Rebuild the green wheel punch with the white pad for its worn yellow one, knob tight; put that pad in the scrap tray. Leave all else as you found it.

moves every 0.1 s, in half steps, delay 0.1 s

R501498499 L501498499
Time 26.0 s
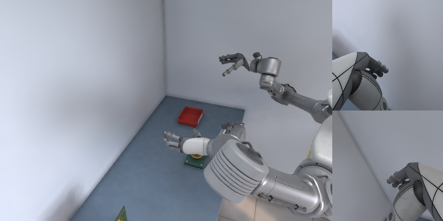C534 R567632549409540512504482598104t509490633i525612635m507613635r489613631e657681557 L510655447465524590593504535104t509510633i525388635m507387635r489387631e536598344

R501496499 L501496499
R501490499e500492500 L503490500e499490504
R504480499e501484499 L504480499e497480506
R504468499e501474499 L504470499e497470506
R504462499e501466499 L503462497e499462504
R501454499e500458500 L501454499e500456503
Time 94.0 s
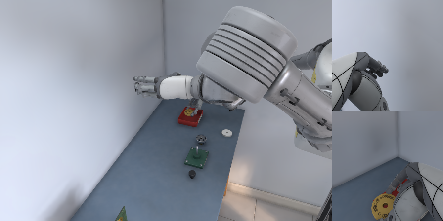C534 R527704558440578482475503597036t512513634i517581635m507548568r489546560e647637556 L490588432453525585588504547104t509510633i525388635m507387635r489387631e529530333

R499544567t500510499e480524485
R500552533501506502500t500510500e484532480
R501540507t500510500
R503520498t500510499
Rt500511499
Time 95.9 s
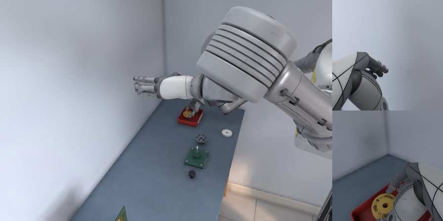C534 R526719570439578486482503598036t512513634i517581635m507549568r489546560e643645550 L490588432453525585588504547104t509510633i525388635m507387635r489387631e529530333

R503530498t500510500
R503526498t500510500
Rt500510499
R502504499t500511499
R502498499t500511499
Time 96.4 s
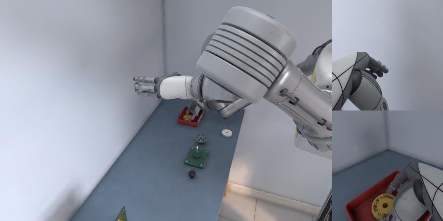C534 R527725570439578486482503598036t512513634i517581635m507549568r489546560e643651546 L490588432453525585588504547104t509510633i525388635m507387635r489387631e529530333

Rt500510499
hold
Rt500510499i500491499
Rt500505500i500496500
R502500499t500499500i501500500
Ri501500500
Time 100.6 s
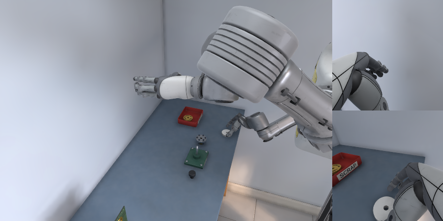C534 R580723533442580512523503597045t512508634i517593636m507547580r489543571e687667521 L490588432453525585588504547104t509510633i525388635m507387635r489387631e529530333

R503510500
R503510500
R502510499
R502510499
R502510499e500506490
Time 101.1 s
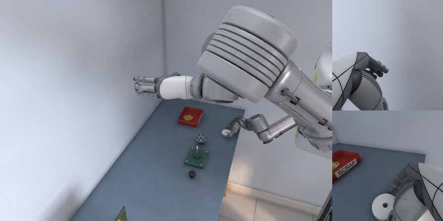C534 R580726533442580512523503597045t512508634i517593636m507547580r489543571e687668520 L490588432453525585588504547104t509510633i525388635m507387635r489387631e529530333

R502510499e500508487
R502498499e497500502
hold
hold
hold
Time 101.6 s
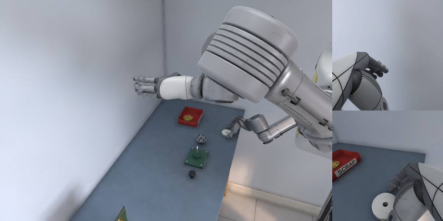C534 R580726533442580511523503597045t512509634i517593636m507547580r489543571e687668519 L490588432453525585588504547104t509510633i525388635m507387635r489387631e529530333

hold
hold
Rt500502500i499498500
Rt501503500i500496500
hold
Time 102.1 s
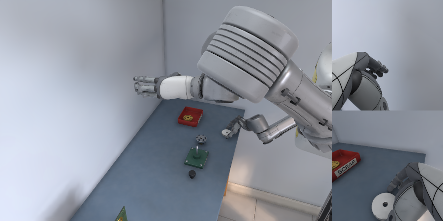C534 R580726533442580512523503597044t512509634i516592636m507547580r489543571e687668519 L490588432453524585588504547104t509510633i525388635m507387635r489387631e529530333

Rt500503500i500496500
Rt501503500i500496500
Ri500496500
Rt500503500i500495500
Ri500495500
Rt500499500i500499500
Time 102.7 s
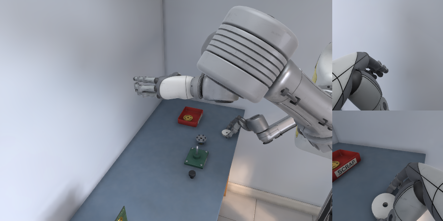C534 R580726533442580512523503597037t512513634i516585636m507547580r489543571e687668519 L490588432453525585588504547104t509510633i525388635m507387635r489387631e529530333

Rt500504500i500496499m500500499r500500499
Rt500509500i501492499m500500496r500500497
Rt501509499
Rt501509499i501492499m500500497r500500497
Rt500509499m500500497r500500497
Rt500508499i500491499m500500497r500500497
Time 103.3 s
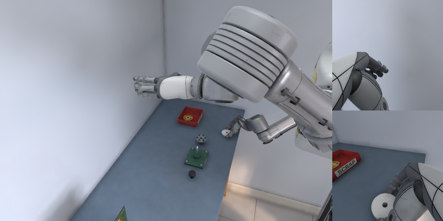C534 R580726533442580512523503597035t513514634i517584635m507547576r489543568e687668519 L490588432453525585588504547104t509510633i525388635m507387635r489387631e529530333

Rt500508499m500500497r500500497
Rt500508499m500500497r500501497
R499486498500498500500t500509499i501492499m500500497r500501497
R498462497500492500500t500509499m500500497r500501497
R493444491500486500500t500509499m500501497r500501498
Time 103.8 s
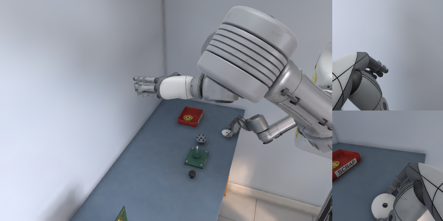C534 R580725533442580511523503597035t513514634i516583635m507547571r489544563e687668519 L490588432453525585588504547104t509510633i525388635m507387635r489387631e529530333

R480444478500476500500t500509500e499478534
R462454461500468500500t500509500r500502499e482482535
R445462446500464500500t500509500m500501499e467492529
R434466435500462500500t500509499e454500523
R429468429498460501500t500509499e446502522
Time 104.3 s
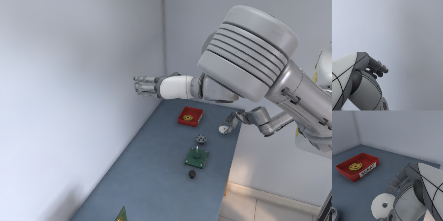C534 R572713525441581499501503600036t513514634i516583635m507548568r489547560e684664526 L490588432453524585588504547104t509510633i525388635m507387635r489387631e529530333

R429468429498460501500t500509499e442500523
R429468429498460501500t500509499e436498522
R429468429500460500500t500509499e430496521
R429468429500460500500t500509499e428494521
R429468429498460501500t500509499e423492522
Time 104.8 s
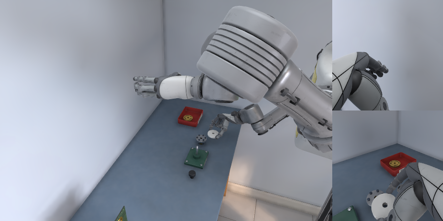C534 R554706507445581479467503594036t513514634i516583635m507549567r489547560e669664531 L490588432453524585588504547104t509510633i525388635m507387635r489387631e529530333

R427468430498460501500t500509499e419488520
R431470435498462501500t500509499e418486519
R439478441500464500500t500509499e427482517
R456496453500472500500t500509499e445488510
R473518473t500509499
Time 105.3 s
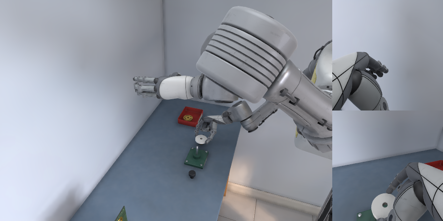C534 R536699489455581462438503578036t513514634i516583635m507549567r489547560e649662536 L490588432453525585588504547104t509510633i525388635m507387635r489387631e529530333

R491530489498496501500t500509499
R500520497t500509499
Rt500509499
Rt500509499
Rt500509499
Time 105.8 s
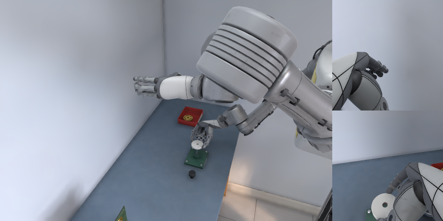C534 R533703485457580458433503574036t513514634i516583635m507549567r489547560e646663534 L490588432453524585588504547104t509510633i525388635m507387635r489387631e529530333

R503500500t500509499
R503504500t500509499
R503510500t500509499
R503510500t500509500
R503510500t500509500
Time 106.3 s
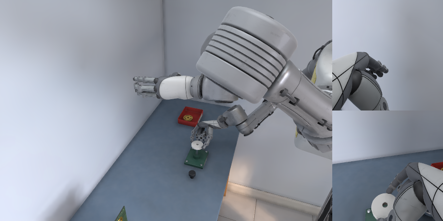C534 R533704485457580458433503574036t513514634i516583635m507549567r489547560e646663534 L490588432453525585588504547104t509510633i525388635m507387635r489387631e529530333

R503512500t500509499
R503512500t500509499
R503510500t500509499
R502510499t499509499
R502510499t499509499
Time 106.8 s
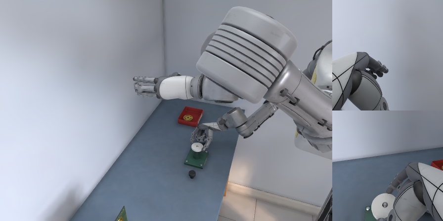C534 R533707485457580458433503574036t513514634i516583635m507549567r489547560e647664532 L490588432453524585588504547104t509510633i525388635m507387635r489387631e529530333

R503510500t499509499e496498501
R503510500t499508499
R501510502t499508499
R500510500t499508499
R502510499t499509499
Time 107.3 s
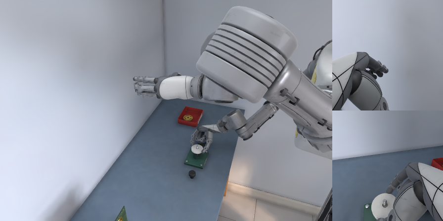C534 R533711485457580458433503574036t513514634i516583635m507549567r489547560e647665532 L490588432453525585588504547104t509510633i525388635m507387635r489387631e529530333

R503510500t499509499
R503510500t499509499
R503510500t499509499
R502510499t499509499
R502510499t499509499
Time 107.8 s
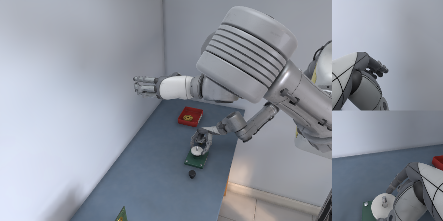C534 R533714485457580459433503574036t513514634i516583635m507549567r489547560e648666530 L490588432453524585588504547104t509510633i525388635m507387635r489387631e529530333

R503510500t499509499
R503510500t499509499
R503510500t499509499
R503510500t499509499
R503510500t499509499
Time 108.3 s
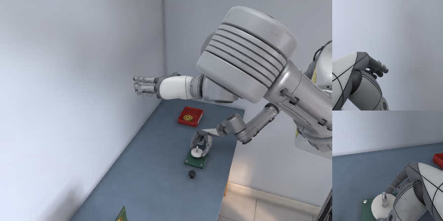C534 R533717485457580458433503574036t513514634i516583635m507549567r489547560e648667529 L490588432453524585588504547104t509510633i525388635m507387635r489387631e529530333

R502512499t499508499
R502512499t499508499
R503508500t499509499
Rt499509500
R502498499t499509500
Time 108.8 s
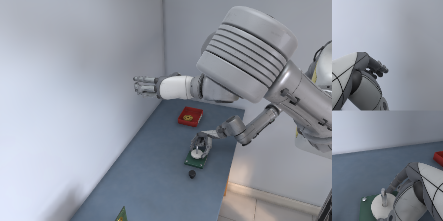C534 R533719485457580458433502574036t513514633i517583635m507549567r489547560e649668528 L490588432453524585588504547104t509510633i525388635m507387635r489387631e529530333

Rt499509500
Rt499509499
Rt499509499
Rt499509499
Rt499509499
R503500500t499505500i500495500
Rt500501500i500499500
R503502500t500499500i500501500
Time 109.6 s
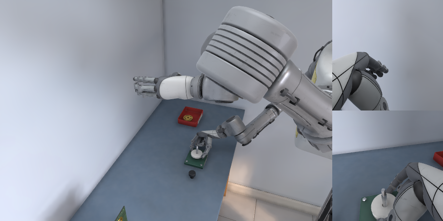C534 R533719485457580458433503574036t513514634i516584635m507549567r489547560e649668528 L490588432453524585588504547104t509510633i525388635m507387635r489387631e529530333

hold
R502498499t500499500i500501500
R502490499t500499500i500501500
R502478499t499496500i500504500
R503458500t499493500i500509500m500499505r500498504
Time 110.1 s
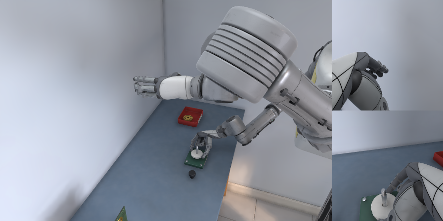C534 R533718485457580458433503574039t512512634i516586635m507549567r489547560e649668528 L490588432453525585588504547104t509510633i525388635m507387635r489387631e529530333

R504440505500502500500t499495500m500499506r500497507e491480525
R507424515500506500500t500498500m500500506r500497507e493476531
R516430533498512501500m500500506r500499506e508478527
R528466562500520503500m500500506r500500504e535488518
R538500584500524503500m500499505r500500503e555492512
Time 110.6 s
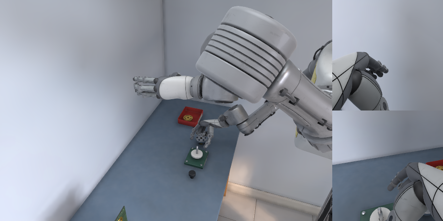C534 R534703490454580461438503578048t511507634i516594635m507548576r489543569e649664533 L490588432453524585588504547104t509510633i525388635m507387635r489387631e529530333

R542516596500526503500e563492509
R540520596498526504500e558492506
R532528587498524504500e548496500
R521534565500518503500e529504492
R501538530501510502500e503514485
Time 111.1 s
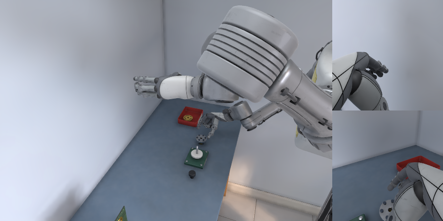C534 R543708513445578470456503590048t511507634i516594635m507547580r489543571e664661535 L490588432453525585588504547104t509510633i525388635m507387635r489387631e529530333

R487534503e486518483
R488518494e486512488
Re493504495
hold
hold
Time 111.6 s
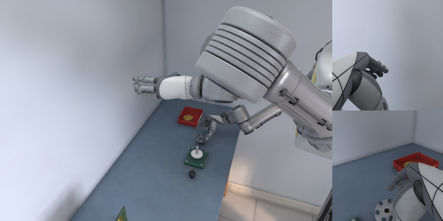C534 R541714515444578472458502591048t511507634i516594635m507547580r489543571e663664533 L490588432453525585588504547104t509510633i525388635m507387635r489387631e529530333

R503514500t500502500i500499500
R502530499t500504500i500495500
R502538499t500501500i500499500
R502532499e497508490
R503518500t500499500
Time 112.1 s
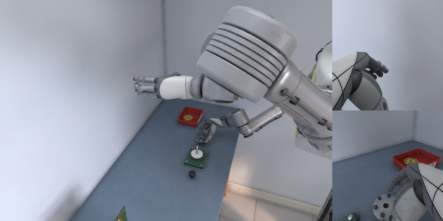C534 R541720515444578472458502591044t512509634i516592635m507547580r489543571e664666530 L490588432453525585588504547104t509510633i525388635m507387635r489387631e529530333

R503506500
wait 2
Rt500501500i500498500
Rt501504500i500495500
R502498499i500495500
Ri500495500
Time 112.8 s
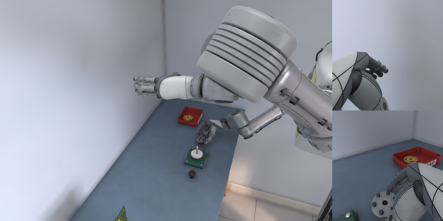C534 R541722515444578472458502591042t512510634i516590635m507547580r489543571e663666530 L490588432453525585588504547104t509510633i525388635m507387635r489387631e529530333

Rt501503500i500495500
Ri500495500
Rt501503500i500495500
Ri500501500
Rt500499500i500499500
Rt500508500i501490499m500500499r500500499
Rt501517498i502480497m500500496r500500497
Rt501524496i502475495
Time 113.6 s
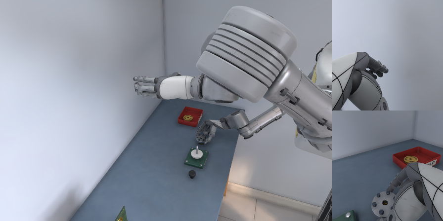C534 R541721515444578472458502591036t513514634i516585635m507547580r489543571e663666530 L490588432453525585588504547104t509510633i525388635m507387635r489387631e529530333

R502494499t501523496m500500497r500500497
R502474499500498500500t502525495i503474494m500500497r500500497
R501450494500496500500t501525495m500500497r500500497
R495426481501490502500t501525495m500500497r500500497e490474533
R490416465501484502500t501524495m500500497r500501497e480470539
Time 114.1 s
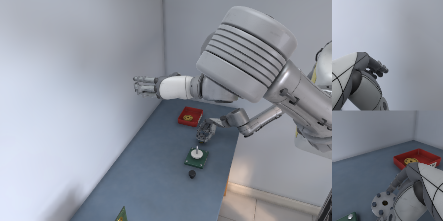C534 R541717515444578472457502590033t513516634i516583635m507547574r489544566e664665531 L490588432453525585588504547104t509510633i525388635m507387635r489387631e529530333

R483420442500480500500t501524495m500500497r500501497e468476530
R479430425500478500500t501524495m500500497r500501497e456486519
R476440414500478500500t501524496m500501497r500501498e449492509
R476446414498478501500t501525496e445496505
R478460420498478501500t501525495i502475494r500502499e448498498
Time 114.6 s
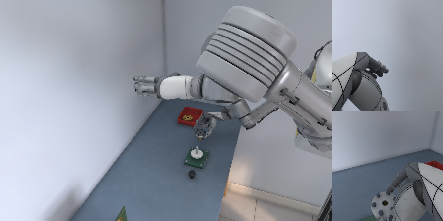C534 R537699499449578464443501582033t513515634i517583635m507548569r489545561e655660537 L490588432453525585588504547104t509510633i525388635m507387635r489387631e529530333

R481478431500482500500t501525495e454502493
R488504456500488500500t502525495
R498524481t501525496
R503522498t501525496
Rt501525495
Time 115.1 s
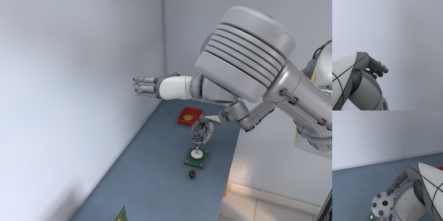C534 R533697485455578457433501574034t513515634i515582635m507548568r489547560e647662535 L490588432453525585588504547104t509510633i525388635m507387635r489387631e529530333

Rt501526495
Rt501526495
R503498500t501525495
R501502502t501525495
R501506502t501525495
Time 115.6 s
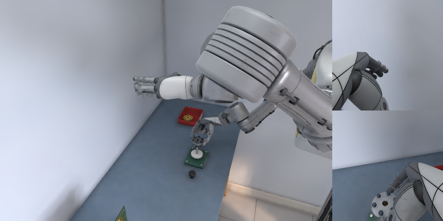C534 R533699485455578457433502574034t513515634i515582635m507548568r489547560e648662534 L490588432453525585588504547104t509510633i525388635m507387635r489387631e529530333

R501508502t501525495
R501508502t501525495
R501508502t501525495
R502508499t501525495
R503508498t501525495
